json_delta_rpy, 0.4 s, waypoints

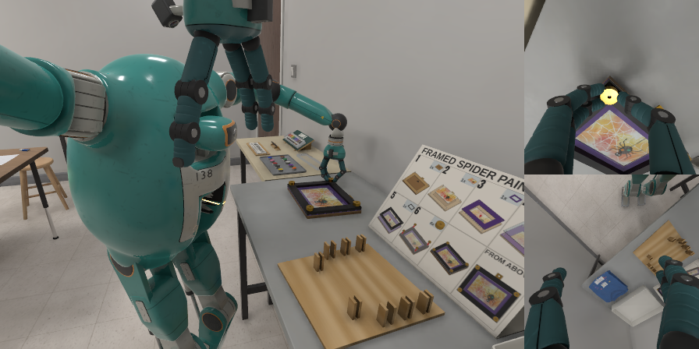R 370 -286 1195, 0 0 -100, 0 100 0, 126, tips 0 -75 146, 12 74 147, -12 74 147. L 318 596 802, -1 -2 -100, 98 -22 0, 15, tips 0 16 145, 12 -17 146, -12 -17 146. Base. Camera 529 -545 1264, -39 84 -37, 91 42 -1

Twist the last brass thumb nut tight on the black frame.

{"right": {"position": {"x": 0.1, "y": -0.1, "z": 0.1}, "index": {"index_x": 0.0, "index_y": -0.1, "index_z": 0.0}, "middle": {"middle_x": 0.0, "middle_y": -0.1, "middle_z": 0.0}}, "left": {"position": {"x": -0.1, "y": -1.3, "z": 0.0}, "rotation": {"roll": 0.2, "pitch": -0.7, "yaw": -23.8}, "grip": 0.00, "thumb": {"thumb_x": 0.0, "thumb_y": -16.3, "thumb_z": -7.2}, "index": {"index_x": 0.0, "index_y": 14.2, "index_z": -5.2}, "middle": {"middle_x": 0.0, "middle_y": 11.4, "middle_z": -4.2}}, "base": {"forward": -0.2, "left": -0.1, "turn_left": 0.0}}
